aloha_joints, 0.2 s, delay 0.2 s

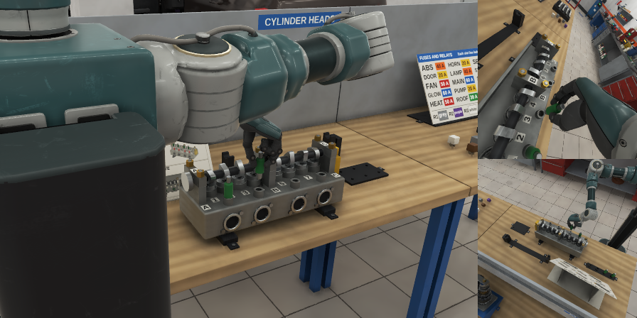R joints 101 76 -123 100 -122 89 -51, 441 -503 185, 1 1 -100, -16 -99 -1, 13, tips 15 32 124, 24 59 125, 6 59 125, -10 43 56, -22 42 51. Torso joints 849. Base. Camera -388 34 640, 79 -45 -42, -49 -87 3
[1.757, 1.326, -2.147, 1.739, -2.131, 1.546, -0.886, 0.13, 0.015, 0.032, 0.124, 0.024, 0.059, 0.125, 0.006, 0.059, 0.125, -0.010, 0.043, 0.056, -0.022, 0.042, 0.051, 0.849, 0.000, 0.000, 0.000]

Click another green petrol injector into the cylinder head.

[1.712, 1.306, -2.156, 1.717, -2.139, 1.502, -0.857, 0.00, 0.017, 0.050, 0.118, 0.022, 0.050, 0.122, 0.006, 0.052, 0.122, -0.010, 0.043, 0.056, -0.021, 0.041, 0.052, 0.849, 0.000, 0.000, 0.000]
